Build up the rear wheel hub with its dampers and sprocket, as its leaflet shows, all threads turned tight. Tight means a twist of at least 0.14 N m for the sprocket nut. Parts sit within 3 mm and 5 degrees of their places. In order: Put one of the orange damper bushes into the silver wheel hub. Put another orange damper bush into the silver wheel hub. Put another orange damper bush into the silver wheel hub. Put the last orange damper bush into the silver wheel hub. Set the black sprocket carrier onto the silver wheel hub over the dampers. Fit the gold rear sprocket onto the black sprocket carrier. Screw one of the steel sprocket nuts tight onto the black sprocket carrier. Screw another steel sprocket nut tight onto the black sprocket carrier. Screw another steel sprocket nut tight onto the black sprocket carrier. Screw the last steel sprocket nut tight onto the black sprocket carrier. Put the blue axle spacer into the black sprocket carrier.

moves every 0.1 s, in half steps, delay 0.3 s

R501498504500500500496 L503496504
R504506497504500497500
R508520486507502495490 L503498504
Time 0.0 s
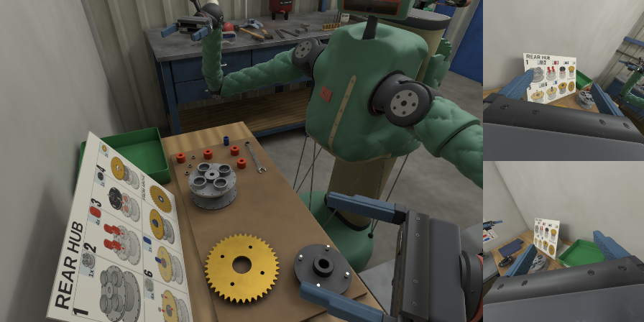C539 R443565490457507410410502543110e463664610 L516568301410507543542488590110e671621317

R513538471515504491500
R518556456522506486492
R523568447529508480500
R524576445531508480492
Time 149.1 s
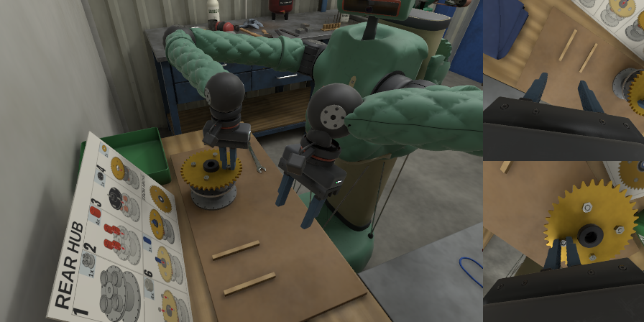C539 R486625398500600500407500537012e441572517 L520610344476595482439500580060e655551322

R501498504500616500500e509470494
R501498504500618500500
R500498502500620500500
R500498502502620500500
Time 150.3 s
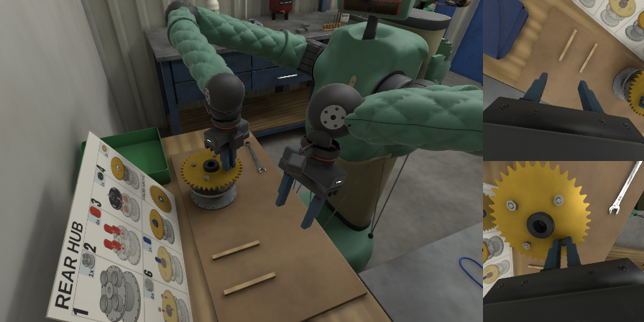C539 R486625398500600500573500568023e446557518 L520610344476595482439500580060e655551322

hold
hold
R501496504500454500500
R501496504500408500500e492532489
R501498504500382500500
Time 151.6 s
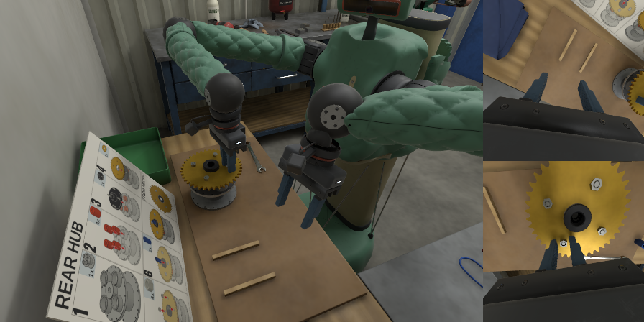C539 R486625398500600500433500575023e441571517 L520610344475595482439500580060e655551322

R502496502500382500500
R501498504500384500500
R500498502500382500500
R501498504500384500500e498528488
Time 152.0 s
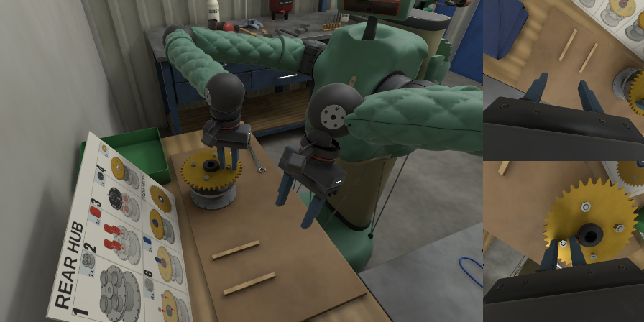C539 R486625398500600500400500500023e440576516 L520610344475595482439500580060e655551322

R502498502500382500500
R500496502500384500500
R501498504500382500500
R501496504500384498500
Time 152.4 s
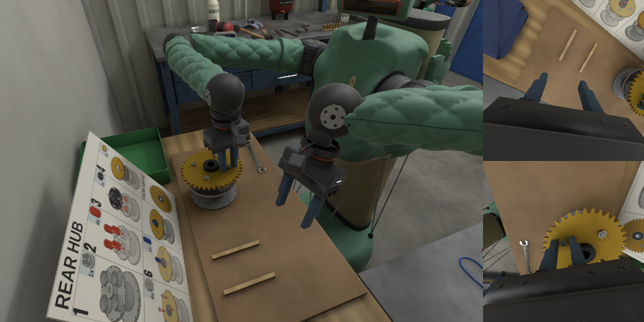C539 R486625398500600500432500426023e440581515 L520610344475595481439500580060e655551322

R503498504500384498500e500522490
R502498502500384500500
R502496502498382500500
R500496502500382500500
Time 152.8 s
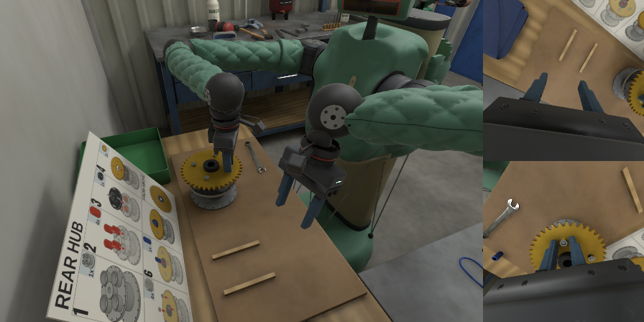C539 R486625398501600500509500400023e439586515 L520610344475595481439500580060e655551322

R501498504500382500500
R501498504500388500477
R500498502500422500500
R500496502500464500500
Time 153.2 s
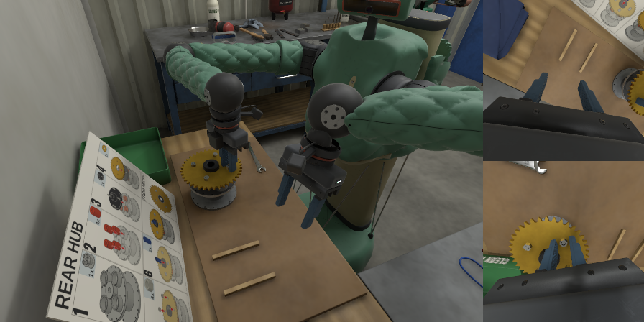C539 R486625398500600500580500440023e439590514 L520610344475595481439500580060e655551322

hold
R500498502500502500500
R500498502500536500500
R500498502500580500500e502488498
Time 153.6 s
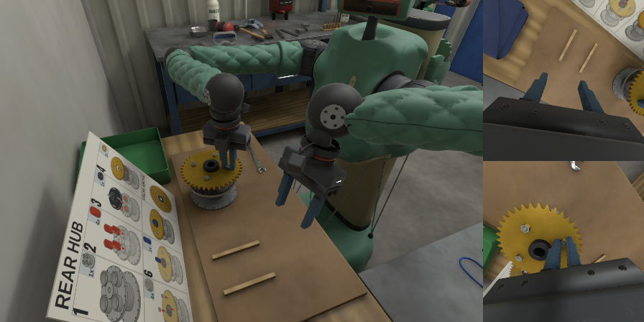C539 R486625398501600500596500471012e439592513 L520610344475595481440500580060e655551322

R500498502500608500500
R500498502500616502500
R500498502500616502500
R500498502500614500500
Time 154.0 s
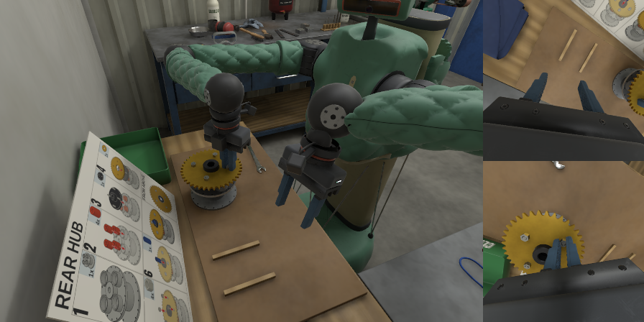C539 R486625398501600500573500431012e439589514 L520609344475595481440500580060e655551322

R500498502500614500500
R500498502500614500500
R500498502500616500500e504480497
R501498504500616500500
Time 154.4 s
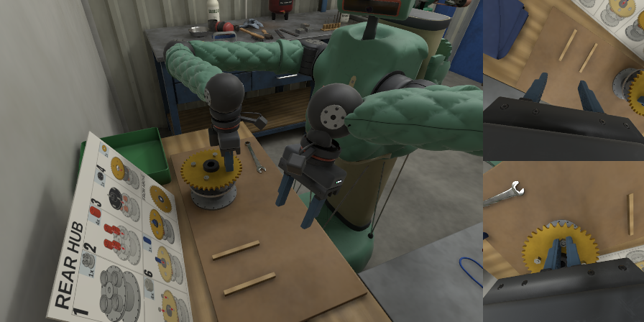C539 R486625398500600500500500400012e439586514 L520610344475595482439500580060e655551322

R501498504500614502500
R501498504500616502500
R500498502500616500500
R500498502500616500500
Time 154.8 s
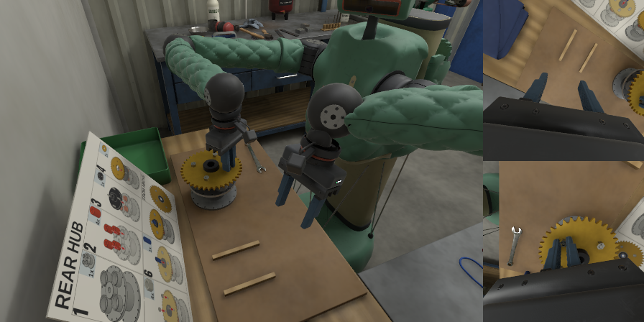C539 R486625398500600500427500432012e440581515 L520610344475595482439500580060e655551322

R501498504500614500500e507474495
R501498504500614500500
R501498504500614500500
R501498504500614500500
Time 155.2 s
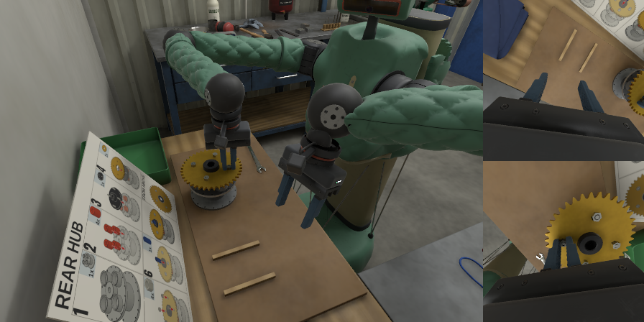C539 R486625398500600500400500507012e440576516 L520610344475595481440500580060e655551322

R501498504500618500500
R501498504500614500500
R500498502500614500500e509472494
R500498502500616500500
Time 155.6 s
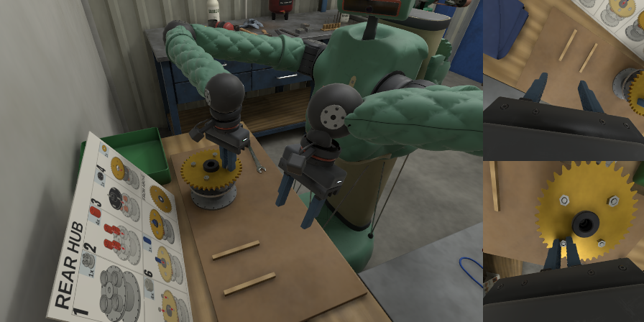C539 R486625398500600500437500578012e441570517 L520610344475595481439500580060e655551322

R500498502502616500500
R501498504502616500500
R501498504500618500500
R500498502500592500500
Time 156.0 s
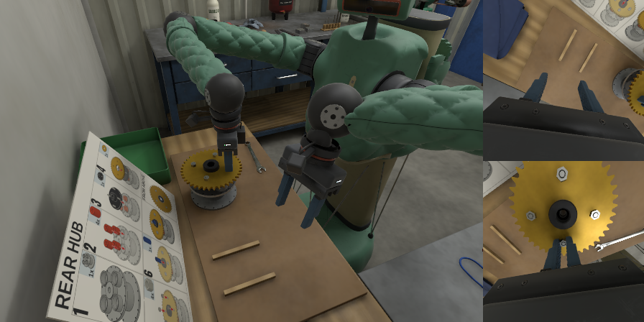C539 R486625398500600500513500599012e443564517 L520610344475595481440500580060e655551322

R500498502500556500511
R500498502500526500500
hold
hold
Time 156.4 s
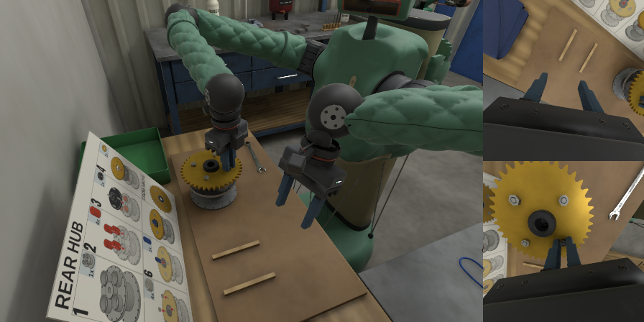C539 R486625398500600500570500571012e445558518 L520610344475595481439500580060e655551322

hold
R503496504500468502500
R503496504500422502500
R501496504500392500500e491538485
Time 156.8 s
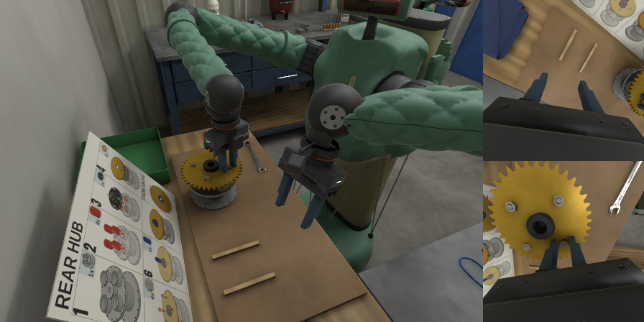C539 R485625398500600500573500569023e445558518 L520610344476595482439500580060e655551322

R501498504500382500500
R500498502500384500500
R502498502500384500500
R500496502500384500500
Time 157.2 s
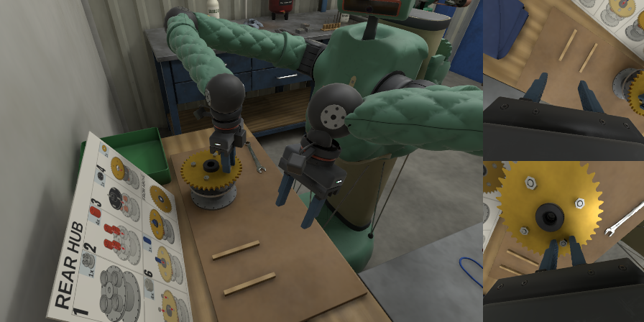C539 R486625398500600500515500599023e443563517 L520610344475595482440500580060e655551322

R501496504500386500500
R501498504500382500500e494536489
R501498504500382500500
R500498502500382500500
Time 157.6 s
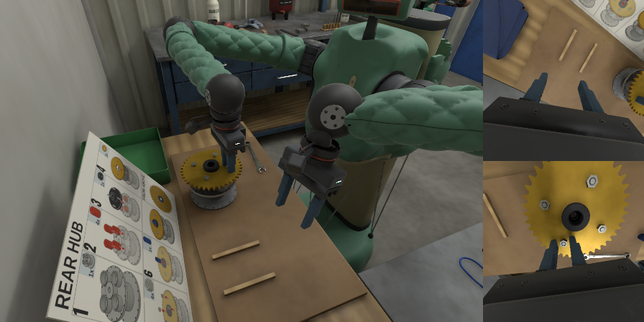C539 R486625398500600500438500578023e441571517 L520610344475595482440500580060e655551322

R502496502500384500500
R502498502500384500500e496530491
R500496502500382500500
R501498504500382500500
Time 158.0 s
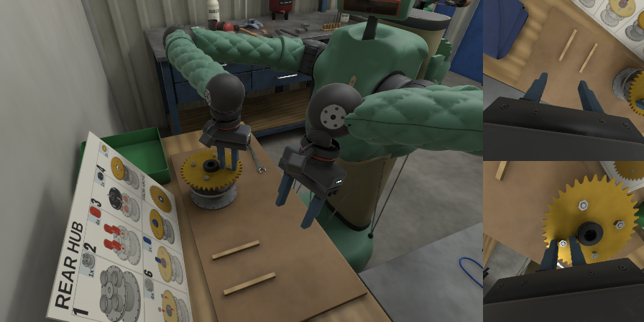C539 R486625398500600500400500507023e440577516 L520610344475595481439500580060e655551322

R501498504500384498500
R501498504500382498500
R500498502500384500500e498526490
R502496502498384500500
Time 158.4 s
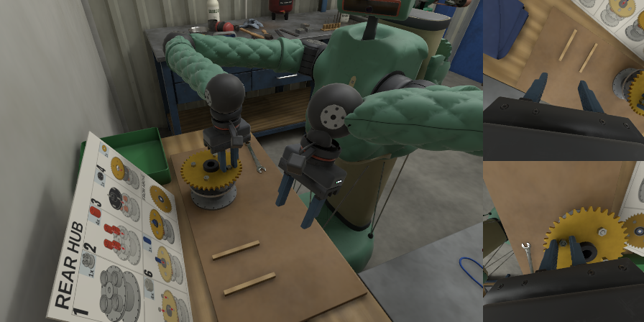C539 R486625398500600500428500430023e440582515 L520610344475595482440500580060e655551322

R502496502500384500500
R503500504500380500500
R500498502500382500500
R500496502500382500500
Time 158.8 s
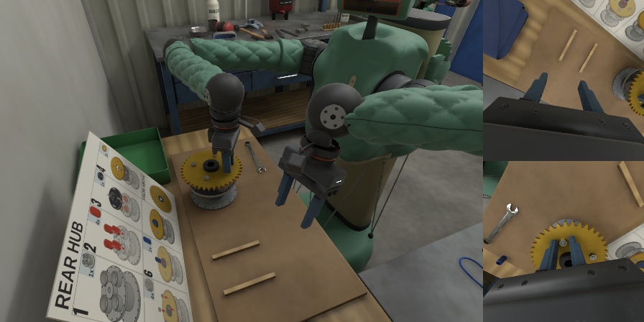C539 R486625398500600500502500400023e439586515 L520610344475595482439500580060e655551322

R501496504500382500500e502520487
R501498504500384500500
R501496504500408500477
R502498502500454500500
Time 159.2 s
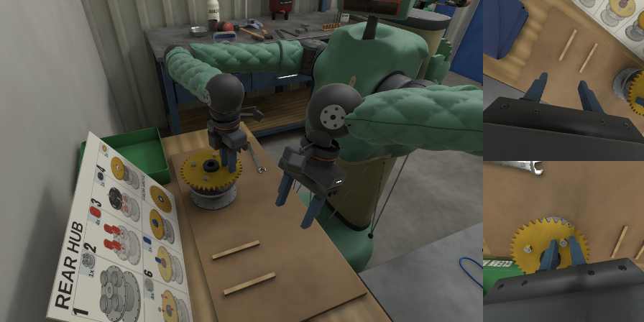C539 R486625398500600500576500435023e439590513 L520610344476595482440500580060e655551322

hold
hold
R501498504
hold
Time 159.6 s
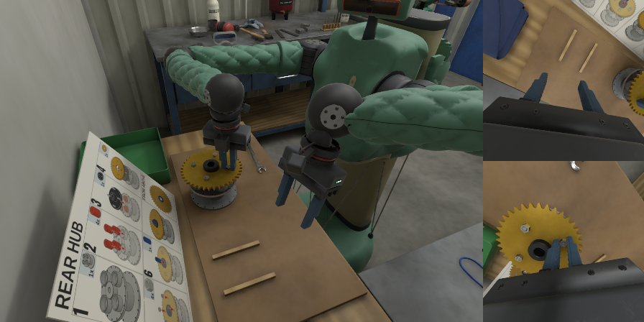C539 R486625398500600500596500471012e439592513 L520610344475595481440500580060e655551322

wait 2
R500498502500544500505
R500498502500590500500e502488498
R500498502500612500500
R501498504500612500500
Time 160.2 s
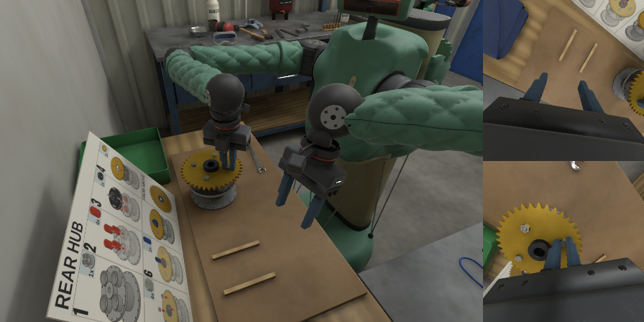C539 R486625398500600500592500462012e439592513 L520610344475595481439500580060e655551322

R501498504500612502500
R500498502500614502500
R500498502500616500500
R500498502498616500500
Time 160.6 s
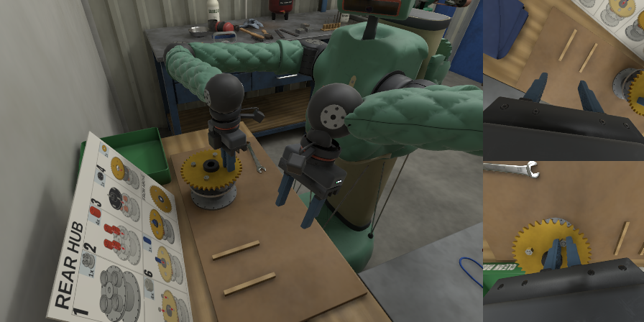C539 R486625398500600500537500407012e439588514 L520610344475595482439500580060e655551322

R500498502498614500500e504482497
R500498502500612500500
R500498502500614500500
R500498502500614502500
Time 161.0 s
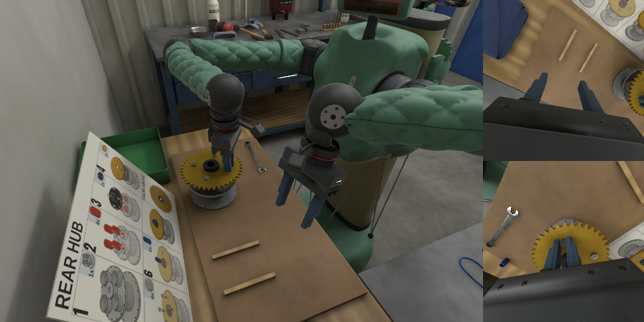C539 R486625398500600500458500409012e439584515 L520610344475595481440500580060e655551322

R500498502500614502500
R500498502500614502500e505480495
R500498502500612500500
R500498502500614500500
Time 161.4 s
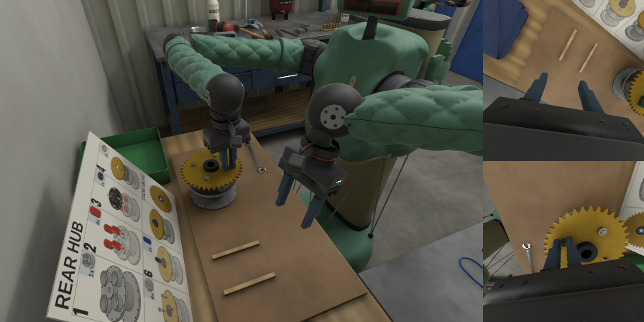C539 R486625398500600500405500468012e440580515 L520610344475595481440500580060e655551322

R501498504500612502500e506476497
R501498504500614502500
R500498502500614502500
R500498502500612502500
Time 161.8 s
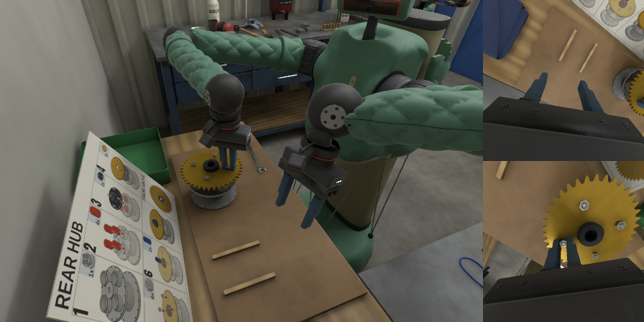C539 R486625398500600500411500545012e441574516 L520610344475595481439500580060e655551322

R500498502500614502500e509472494
R501498504500614500500
R501498504500614500500
R501498504500608500500
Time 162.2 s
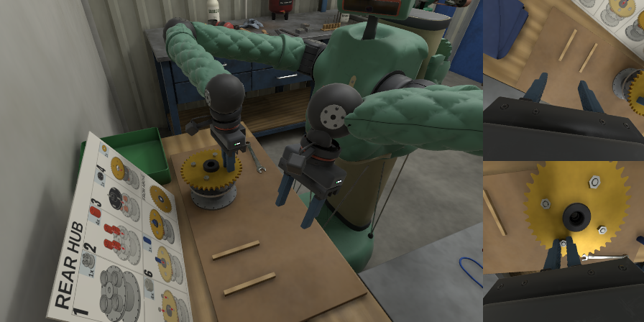C539 R486625398500600500471500596012e442568517 L520610344475595481439500580060e655551322

R501498504500570502500
R501498504500528500500
R501498504500508500505
hold
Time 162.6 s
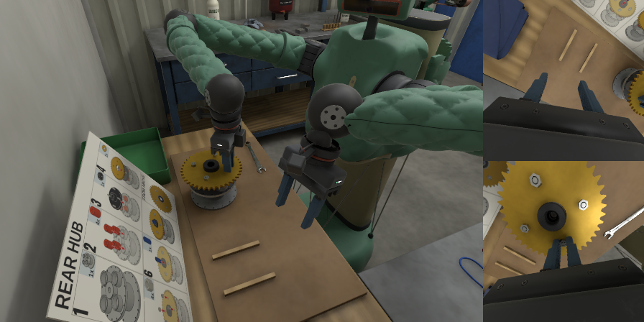C539 R486625398500600500538500593013e444562517 L520610344475595482439500580060e655551322

hold
hold
hold
R501498504500500500510
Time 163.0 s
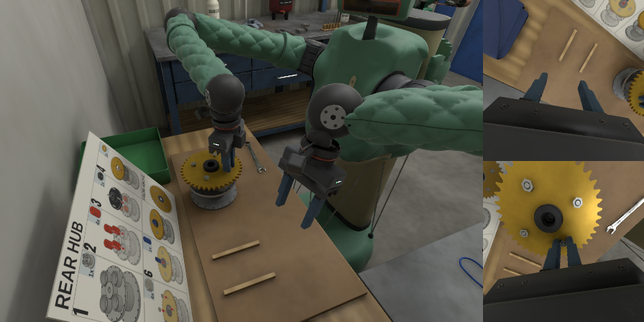C539 R486625398500600500540500591013e444562517 L520610344475595481439500580060e655551322

R501498504500500500509
hold
hold
R501488504500498500500
R500476510500494502500
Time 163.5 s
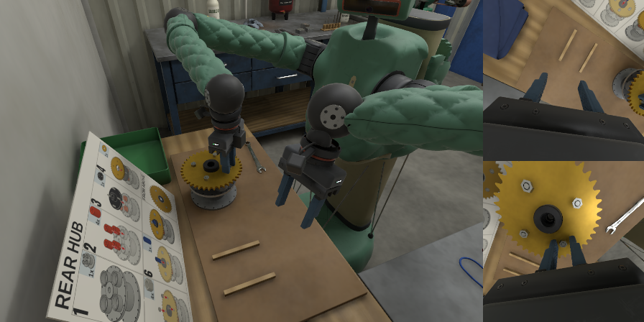C539 R486625398500600500541500591022e444562518 L520610344475595481440500580060e655551322

R498472533497482505500
R496480568493462507500
R491494597492450510503
R488506612494446511500e480516601
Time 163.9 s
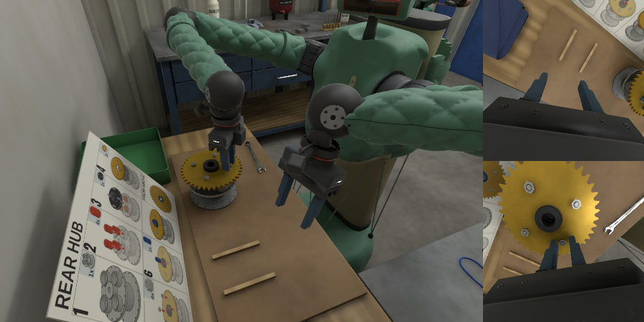C539 R485622401499600500535501594022e444561520 L520610344475595482440500580060e655551322

R489512618494444513505e482518613
R491514618494446513500e487524616
R491516618496448513500e491528618
R491514616499448514500
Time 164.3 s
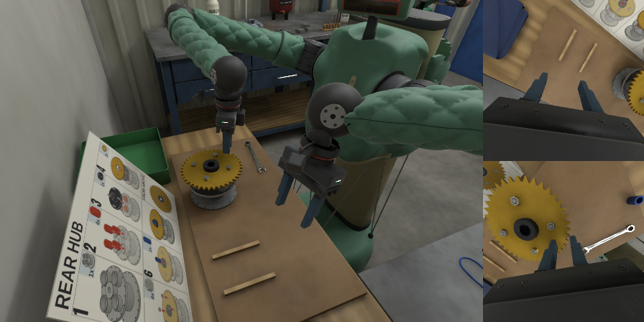C539 R483623422492599493498507600027e440563542 L520609344475595481440500580060e655551322

R489516618499444516505
R491520616500440520500
R491532597500444520500e511536608
R494546570501456516500
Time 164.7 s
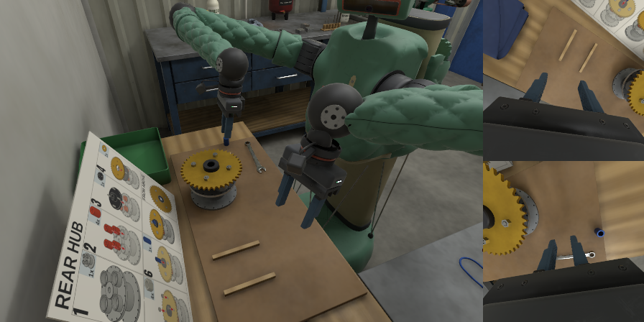C539 R481627445486598486460507591032e439568569 L520610344475595482440500580060e655551322

R496554543502468510500
R499548518501482506500
R501530504501492504500
R502512502500496502500
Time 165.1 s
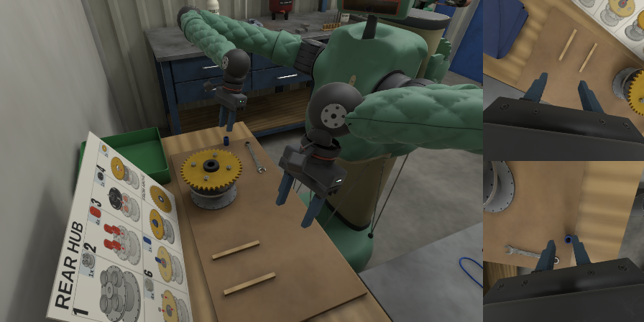C539 R480636461480596480432501573032e441575587 L520609344475595481439500580060e656551322

hold
R501496504
hold
hold
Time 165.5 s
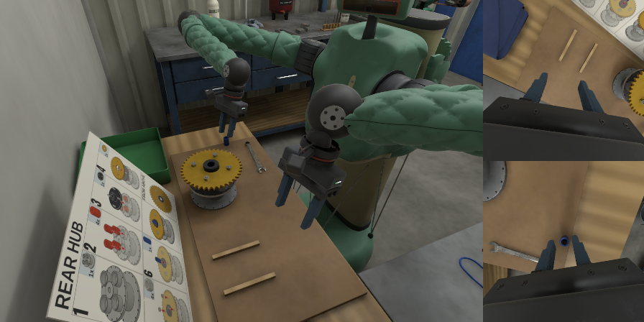C539 R480640461479596479429500570032e441578587 L520610344475595482440500580060e655551322

hold
R500510502
R500522502
R500528502
R503524504e497512492
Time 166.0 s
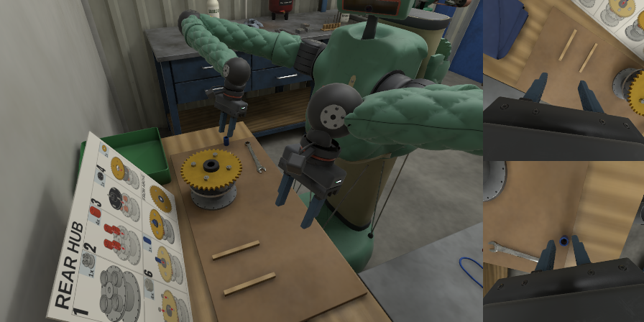C539 R479640461479596479429500570032e440578587 L520610344475595482440500580060e655551322

R503516504
hold
R500498502
R500496502500500500468
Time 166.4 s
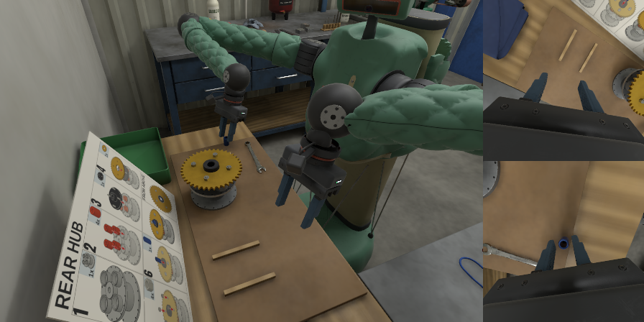C539 R479646461479596480429500570032e440580587 L520610344476595481440500580060e655551322

hold
hold
hold
hold
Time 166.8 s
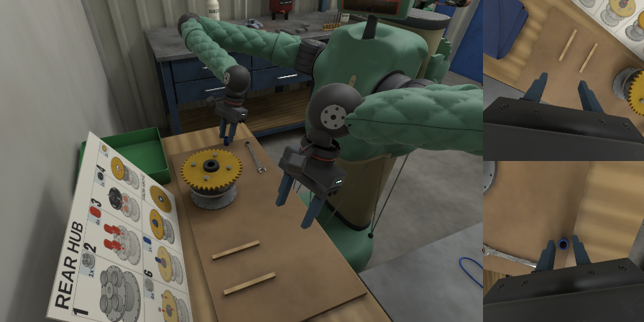C539 R479646461479596480429500570019e440580587 L520610344475595482440500580060e655551322

hold
R500480500
R499460496500498500500
R499434482500494500500
R497420464500492500500e500460467
R494416434500490500500e495454440
